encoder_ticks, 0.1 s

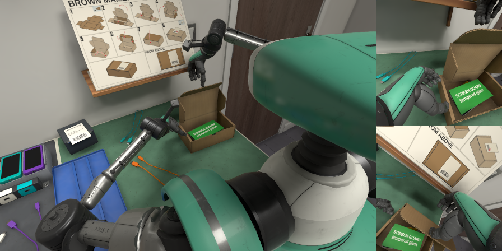R joints 106 28 -81 80 73 -83 46, 609 -76 1102, -9 -1 -100, 99 9 -9, 55, tips 15 12 125, 21 82 125, 4 82 125, -13 82 122, -28 84 109. L joints 60 50 -62 112 50 -48 82, 537 42 941, 2 -67 -74, -99 -9 5, 55, tips 15 -12 124, 21 -82 125, 4 -82 125, -12 -82 122, -28 -84 109. Torso joints 251. Base. Camera -72 279 1502, 70 -32 -64, -43 -90 -2
3257,2367,1128,2954,2874,1103,2576,55,15,12,125,21,82,125,4,82,125,-13,82,122,-28,84,109,2729,2615,1338,3323,2616,1506,2981,55,15,-12,124,21,-82,125,4,-82,125,-12,-82,122,-28,-84,109,251,0,0,2048

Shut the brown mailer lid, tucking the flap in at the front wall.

3241,2389,1123,2996,2863,1111,2597,56,15,12,124,20,82,125,4,82,125,-13,82,122,-27,84,109,2732,2596,1318,3313,2588,1505,3003,55,15,-12,124,21,-82,125,4,-81,125,-12,-82,122,-28,-84,109,251,0,0,2048
